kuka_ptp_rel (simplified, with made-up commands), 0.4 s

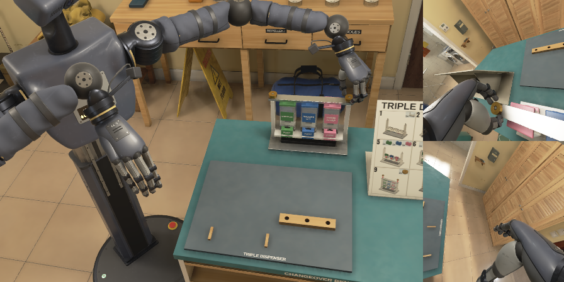R joints 111 30 -79 112 -102 98 -100, 483 -58 445, 0 0 -100, 100 0 0, 96, tips 15 -12 123, 21 106 124, 4 106 125, -13 107 122, -28 104 102. L joints 64 83 -69 57 115 -56 -46, 489 674 212, -1 0 -100, -98 18 1, 30, tips 16 -24 124, 24 -70 125, 6 -70 125, -10 -39 62, -22 -39 56. Torso joints 837. Base. Camera 1115 -274 1123, -60 39 -70, 63 77 -12

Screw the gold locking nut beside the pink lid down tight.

R: PTP_REL {A1 0.07, A2 -0.06, A3 0.04, A4 0.10, A5 0.06, A6 0.09, A7 0.14}
L: PTP_REL {A1 -1.27, A2 4.83, A3 -1.60, A4 16.55, A5 -30.96, A6 8.49, A7 55.52}
L: GRIP(30.0)
L: SET_ring({ring_x 0.1, ring_y -0.4, ring_z 2.7})
L: SET_little({little_x 0.8, little_y 0.1, little_z 2.1})
